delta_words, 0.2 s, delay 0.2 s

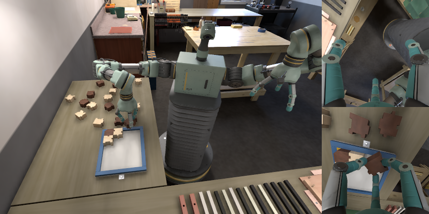R -149 615 615, -2 100 -1, 99 1 -15, 43, tips 0 -31 147, 22 12 146, -28 17 147. L 490 412 576, 0 100 0, -98 0 21, 142, tips 0 82 147, 71 -41 147, -71 -41 147. Base. Camera 703, 2 64 76, 100 -3 0

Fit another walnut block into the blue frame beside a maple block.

R left 13 down 4 near 19 tipnear 1 cw 37 close 15t499514495i491494496m516486493 L right 0 B500500500
